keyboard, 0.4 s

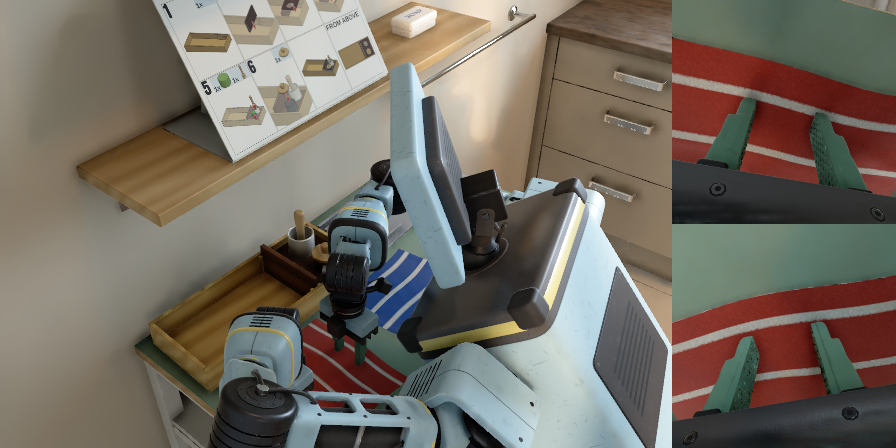R -15 1038 936, -1 100 0, 73 1 -68, 44. L -133 1038 807, -1 100 1, -74 -1 67, 45. Base. Camera 1052, -2 61 79, 100 4 0

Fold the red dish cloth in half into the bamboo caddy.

R> a1 f3 x3 L> r1 x4
